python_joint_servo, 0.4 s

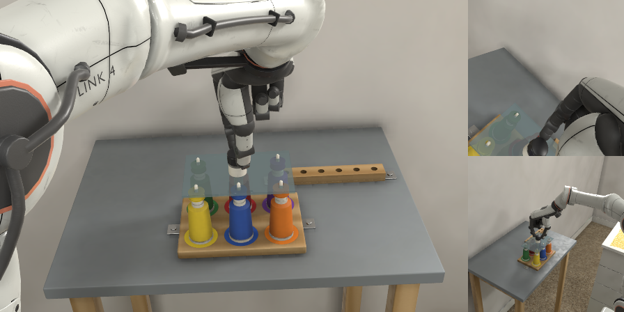R joints 26 10 96 17 57 -71, 639 -166 157, 0 1 -100, 97 25 0, 12, tips 20 44 177, 22 91 179, 10 63 99, -14 59 88, -31 58 79. Torso joints 342. Camera -87 -207 627, 83 6 -55, 4 -100 -5
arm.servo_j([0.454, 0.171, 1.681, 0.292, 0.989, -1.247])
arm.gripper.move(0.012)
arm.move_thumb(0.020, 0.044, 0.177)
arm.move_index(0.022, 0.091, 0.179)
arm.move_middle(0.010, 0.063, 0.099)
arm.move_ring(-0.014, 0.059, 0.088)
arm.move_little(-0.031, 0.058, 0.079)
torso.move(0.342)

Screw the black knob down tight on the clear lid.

arm.servo_j([0.453, 0.169, 1.682, 0.291, 0.989, -1.244])
arm.gripper.move(0.018)
arm.move_thumb(0.012, 0.040, 0.177)
arm.move_index(0.031, 0.093, 0.179)
arm.move_middle(0.010, 0.063, 0.098)
arm.move_ring(-0.014, 0.059, 0.087)
arm.move_little(-0.031, 0.058, 0.080)
